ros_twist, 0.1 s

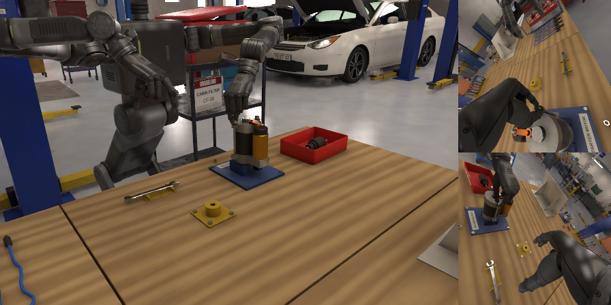R 402 -246 1082, 0 0 -100, 87 50 0, 92, tips 15 -7 124, 24 100 125, 6 100 125, -10 40 66, -22 39 59. L 456 0 1001, 1 -1 -100, -27 96 -2, 1, tips 16 -35 124, 16 -58 126, 6 -45 63, -10 -43 56, -22 -42 51. Base. Camera 1147 -740 1312, -64 66 -39, 72 69 -2

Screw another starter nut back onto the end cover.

right_twist: {linear: {x: 0.000, y: 0.000, z: 0.000}, angular: {x: 0.00, y: 0.00, z: 0.00}}
right_gripper: {position: 0.092}
right_thumb: {thumb_x: 0.000, thumb_y: 0.000, thumb_z: 0.000}
right_index: {index_x: 0.000, index_y: 0.000, index_z: 0.000}
right_middle: {middle_x: 0.000, middle_y: 0.000, middle_z: 0.000}
right_ring: {ring_x: 0.000, ring_y: 0.000, ring_z: 0.000}
right_little: {little_x: 0.000, little_y: 0.000, little_z: 0.000}
left_twist: {linear: {x: 0.005, y: -0.004, z: 0.002}, angular: {x: 0.01, y: -0.03, z: -1.64}}
left_gripper: {position: 0.000}
left_thumb: {thumb_x: 0.000, thumb_y: 0.000, thumb_z: 0.000}
left_index: {index_x: 0.000, index_y: 0.000, index_z: 0.000}
left_middle: {middle_x: 0.000, middle_y: 0.000, middle_z: 0.000}
left_ring: {ring_x: 0.000, ring_y: 0.000, ring_z: 0.000}
left_little: {little_x: 0.000, little_y: 0.000, little_z: 0.000}
cmd_vel: {linear: {x: 0.000, y: 0.000}, angular: {z: 0.00}}
